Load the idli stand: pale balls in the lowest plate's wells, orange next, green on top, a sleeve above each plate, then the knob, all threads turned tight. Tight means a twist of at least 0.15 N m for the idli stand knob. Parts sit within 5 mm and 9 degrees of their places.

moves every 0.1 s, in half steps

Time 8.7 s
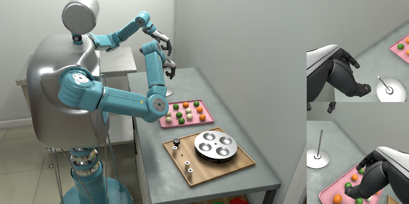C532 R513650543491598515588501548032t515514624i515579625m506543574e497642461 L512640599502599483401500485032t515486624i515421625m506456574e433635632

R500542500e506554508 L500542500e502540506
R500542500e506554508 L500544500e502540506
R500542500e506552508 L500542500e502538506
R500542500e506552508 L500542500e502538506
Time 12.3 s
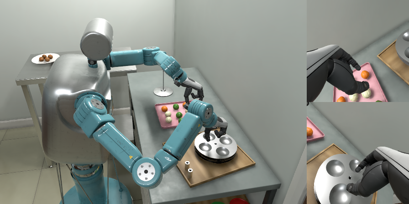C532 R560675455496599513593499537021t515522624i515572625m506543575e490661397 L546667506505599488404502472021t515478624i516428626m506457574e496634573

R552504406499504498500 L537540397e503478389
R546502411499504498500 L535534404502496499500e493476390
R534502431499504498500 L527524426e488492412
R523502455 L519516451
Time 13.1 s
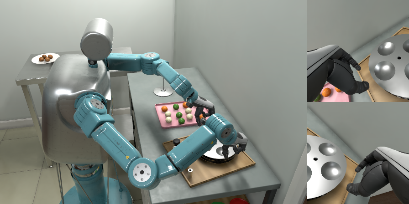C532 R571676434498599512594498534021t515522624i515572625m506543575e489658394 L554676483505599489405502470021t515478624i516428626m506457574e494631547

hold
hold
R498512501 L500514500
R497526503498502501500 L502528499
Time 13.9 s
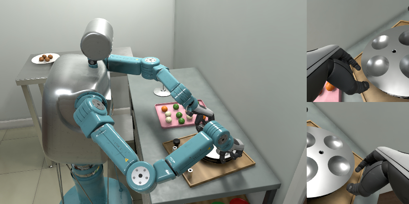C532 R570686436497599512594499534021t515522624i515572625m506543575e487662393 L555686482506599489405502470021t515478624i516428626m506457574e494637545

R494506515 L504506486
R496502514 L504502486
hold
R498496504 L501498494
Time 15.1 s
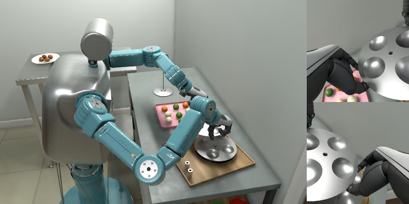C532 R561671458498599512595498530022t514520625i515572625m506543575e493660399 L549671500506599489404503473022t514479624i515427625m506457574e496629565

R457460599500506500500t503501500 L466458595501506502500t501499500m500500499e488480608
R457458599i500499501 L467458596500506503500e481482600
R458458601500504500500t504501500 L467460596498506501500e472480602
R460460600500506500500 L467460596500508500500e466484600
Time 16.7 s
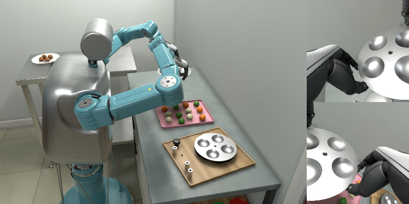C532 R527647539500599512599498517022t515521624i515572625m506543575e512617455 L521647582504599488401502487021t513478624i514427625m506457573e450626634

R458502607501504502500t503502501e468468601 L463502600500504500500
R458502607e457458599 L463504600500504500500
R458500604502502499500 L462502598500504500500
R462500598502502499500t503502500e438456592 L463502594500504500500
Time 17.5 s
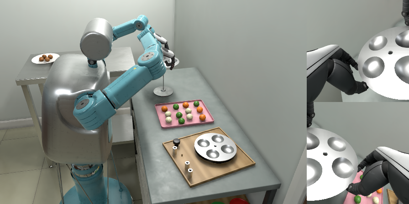C532 R515648569500599512599499513021t515521625i515573625m506543575e496606486 L510648613503599488401502489021t513478624i514427625m506457573e422631640

Ri500499500 L499500498
hold
hold
R497508500 L498506494
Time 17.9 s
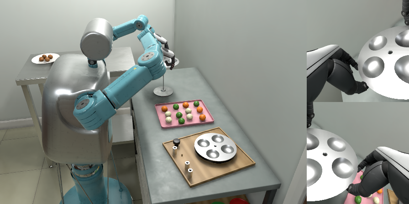C532 R515648569500599512599499513022t515521624i515572625m506543575e496606487 L510648613503599488401502489021t513478624i514427625m506457573e422631640

R497514500 L498514494
R497516500t504502500 L498516494
R498514501 L498516494
R500514500501500502500 L498516494
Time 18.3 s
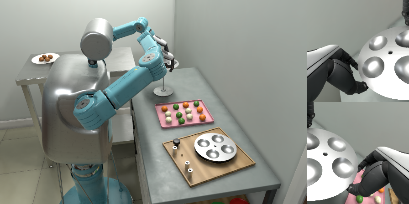C532 R515652569500599512599499513021t515521624i515572625m506543575e497608486 L510652613503599488401502489021t513478624i514427625m506457573e421631640

R500516500 L499516496
R501518502 L499516496
R500520503 L499520496
R498524501 L499526496
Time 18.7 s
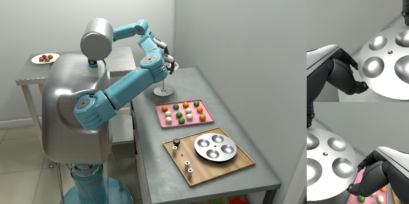C532 R515656569499599512599499513021t515521624i515572625m506543575e498610486 L510656612503599488401502489021t513478624i514427625m506457573e420632640

R498534501i501499500 L499534496
R501552502 L499552496
R500570503t504501501 L499570496
R498580501e515558503 L499580496
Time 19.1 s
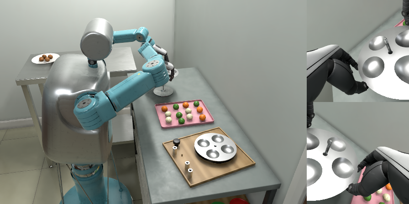C532 R515665569499599512599499513022t515521624i515572625m506543575e500615486 L510665613503599488401502489021t513478624i514427625m506457573e417633640

R498582501e517578505 L499582496500502500500
R500582503i500499500e514588501 L499582496
R500578503e507578505 L499580496
R498568501502500499500e504564502 L498568494
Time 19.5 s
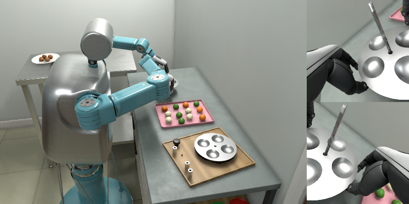C532 R515684569499599512599499513022t515521625i515572625m506543575e502631487 L510684613503599489401502490021t513478624i514427625m506457573e415635640

R498552501e502556499 L498552494
R498534501t503502499e498544501 L499536496
R500520503e497530500 L499520496
R500510503 L498510494
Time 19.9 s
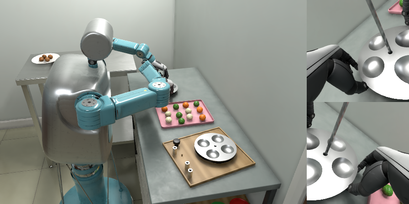C532 R515690569500599513599499513021t515521624i515572625m506543575e503640487 L510690613503599489401502490021t513478624i514427625m506457573e416635640

hold
hold
hold
R499500496t503498500i500502500 L498500501t502500500i501500500m500500499
R501500489i500503500 L498500507t502503500i501498500m500499500
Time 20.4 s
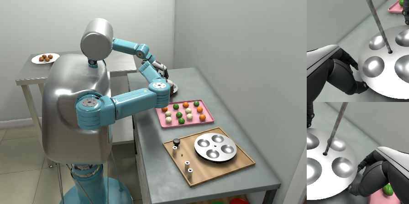C532 R514691568500599513599499514023t516521624i515573625m506543575e503640486 L510691613503599488401502490021t514478624i515426625m506457573e415635640

R503498485t503497500i500503500 L497498513t501506500i500496500m500500501
R502494483t500498500 L498492517t500507500i500495500
R502482483t498499500 L498482517
R504468479 L501468514
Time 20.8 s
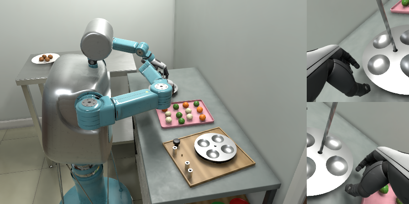C532 R515688565500599513599499513026t517518624i515576626m506543575e505640483 L509688616503599488400502490031t515485624i515421625m506457574e414635640

R506450467501498502500t498500500 L514450499500504500500
R511442450504498502500 L532442476503508500500
R519460422508496504500e538484410 L558458450503512500500
R526482399512494506500e541500376 L577480432503516500500
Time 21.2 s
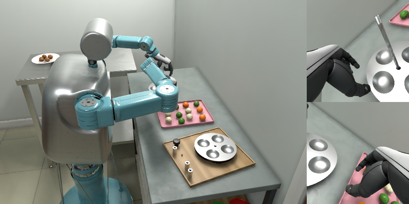C532 R518679552498598518599499516026t515518624i515576626m506543575e510636472 L518679610502599489400502497031t515485624i515421625m506457574e422635640

R529494386515492506500e533512357 L583492422503518500500e609506488
R526496383514492504500e518516354 L581494416504520499500
R525494385514492504500e502514354 L565494409506522498500
R526496386512492506500e488516352 L546498398504522499500
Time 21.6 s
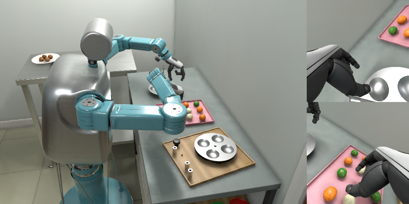C532 R523677529493596528598500521026t515518624i515576626m506543575e515638441 L533678591501600492401502512031t515485624i515421625m506457574e444636637

R527496385512492506500e472514352 L520500391504522499500
R525496385514492504500e455512353 L497502389504522499500
R518496382515492506500e438510357 L474504389503522497500
R511496383515492506500e423506364 L461506392503520500500
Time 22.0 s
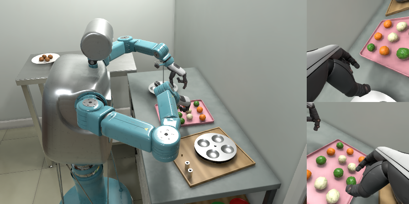C532 R527677508489593536596501527026t515518624i515576626m506543575e506641410 L532678571501600495403502526031t515485624i515421625m506457574e457637631

R503498384514494504500e409500373 L457506393503520500500
R495502383514494504500 L457504393503520500500
R485502383515492506500 L455504395503518500500
R478504384513492507500 L455506395503518500500
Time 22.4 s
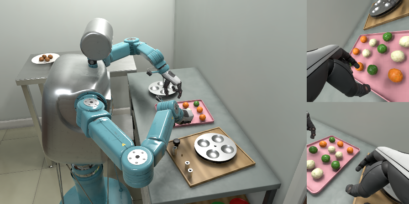C532 R525676481483587546594501533026t515518624i515576626m506543575e484641385 L522679546500600498409501541031t515485624i515421625m506457574e467637625

R473506385512492506500 L457506396503520500500
R469506386514492504500 L459504402503518500500
R469506389514492504500 L468504426502514499500
R471506397512492506500 L478502451502510499500
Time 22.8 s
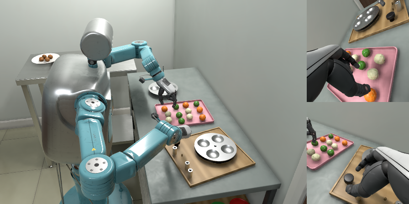C532 R519677460478582553593501537026t515518624i515576626m506543575e458635372 L515680529500600500414500550031t515485624i515421625m506457574e478638614

R478504422511494504500 L489502478e515494483
R484500449507496502500
R491500474 L500500500
hold
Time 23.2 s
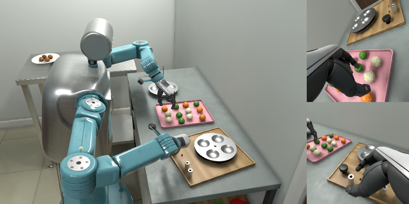C532 R516678448475579556592500540026t515518624i515576626m506543575e446632370 L513680526500600500415500552031t515485624i515421625m506457574e480638612

hold
hold
L510510497t500494500i500504500
L518522493
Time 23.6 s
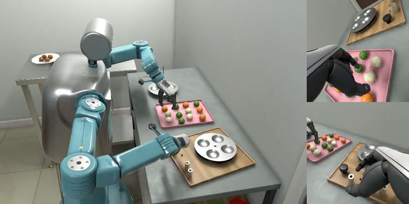C532 R516678448475579556592500540026t515518624i515576626m506543575e447632370 L515682526500600500415500552027t515482624i515423625m506457574e480638611

L516536492i500505500
L509542495t500496500i500504500
L503540497i500504500
L500534500t500497500i500503500
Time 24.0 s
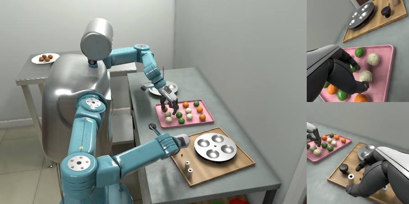C532 R516678448475579556592500540026t515518624i515576626m506543575e447632370 L517689525500600500415500552021t515478624i515428625m506457574e481643610

L500520500t500497500i500503500
Lt500496500i500503500
Li500503500
Lt500501500i500500501
Lt500498500i500502500
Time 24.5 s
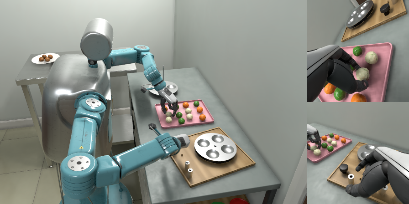C532 R516678448475579556592500540026t515518624i515576626m506543575e447632370 L517691525500600500415500552018t515476624i515430626m506457574e480645610

Lm500500497
Lt500495499i500504499
L500498500m500500497
L500484500m500500497
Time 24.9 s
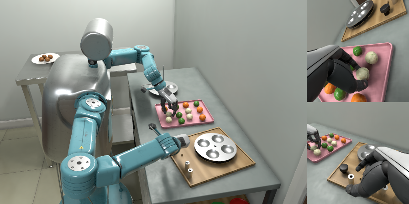C532 R516678448475579556592500540026t515518624i515576626m506543575e447632370 L517691525500600500415500552015t515474624i515431625m507457571e480644610

L501466504i501504499
L506446521500498500500
L511438545e477456532
L518452573498496501500
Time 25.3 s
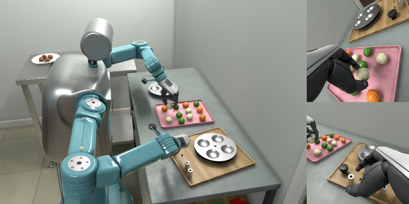C532 R516678448475579556592500540026t515518624i515576626m506543575e447632370 L518681529500600500414500551015t515474624i516431625m507457569e478638613

L524476596498494501500
L528492607500494500500
L529498608501494502500
L528498607501494502500t501495499m500500499
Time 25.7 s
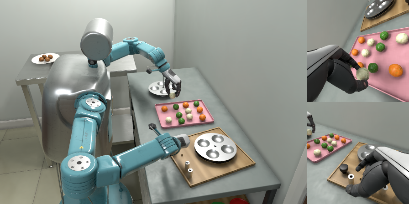C532 R516678448475579556592500540026t515518624i515576626m506543575e447632370 L524678553500600500412500547015t515474624i516431625m507457569e465637626

L528498607500494500500i500504499m500499498
L529498608500494500500t501494499i500505499
L529498608502494499500m500499498e452492526
L522496609502494499500i501506499m500500498
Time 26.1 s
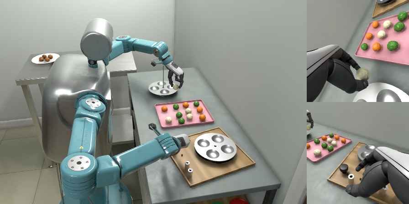C532 R516678448475579556592500540026t515518624i515576626m506543575e447632370 L530678576500600500410500544015t515473624i515431625m507455566e454637633

L510496608500494500500
L485496602500494500500
L461496594502492499500
L430496572503492500500
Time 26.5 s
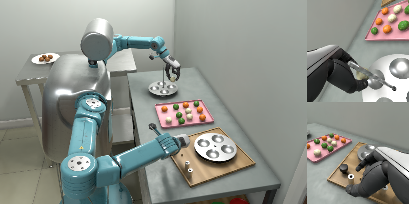C532 R516678448475579556592500540026t515518624i515576626m506543575e447632370 L525677597501600500408501539015t515474624i515432625m507456565e441636638

L412504551501494502500
L424526531
L450548520500498500500
L476550509500498500500
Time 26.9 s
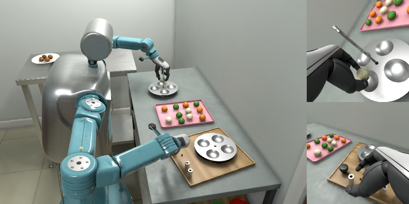C532 R516678448475579556592500540026t515518624i515576626m506543575e447632370 L511683603501600500407500537015t515474624i516432625m507456565e423636640

L491538502
L500520500
hold
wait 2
L500498500t500497500i500503500
